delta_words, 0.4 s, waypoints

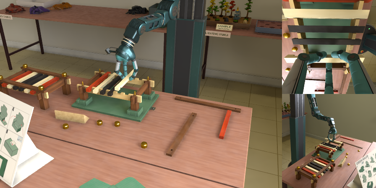R -75 574 1253, 0 100 0, 78 0 63, 20, tips 0 -16 150, 14 8 150, -20 11 153. Base. Camera 1466, 0 47 88, 100 0 0

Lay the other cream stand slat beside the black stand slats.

R left 3 down 11 away 5 close 14t500504498i494497497m513492494 B500500501
